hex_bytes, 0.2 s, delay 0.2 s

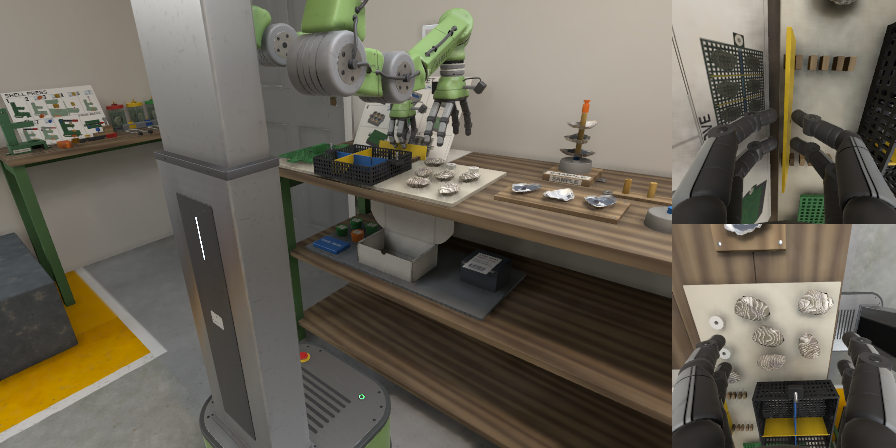R 286 230 1079, 0 100 0, -69 0 -72, 126, tips 18 -74 147, 18 74 147, -18 74 147, -18 -74 147. L 216 323 1417, 0 100 -1, -69 0 -72, 15, tips 18 15 146, 18 -15 146, -18 -15 147, -18 15 146. Base. Camera 1180, -2 40 92, 100 6 0

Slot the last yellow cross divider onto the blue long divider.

8008008008008008000008008008008008008008008008008008008007FC80380F800800800F6C8007DF8008008208008008218008007E6800800800800
